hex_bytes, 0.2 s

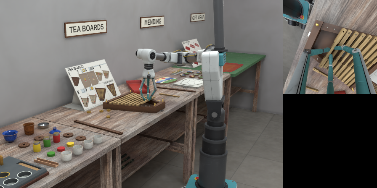R 50 622 2171, 0 100 0, -86 0 51, 21, tips 0 -5 199, 18 14 200, -18 14 200. Base. Camera 687, 0 26 97, 100 -1 0

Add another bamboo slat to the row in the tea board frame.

8008088128048027E3F7A800800800800800800800800800800800800
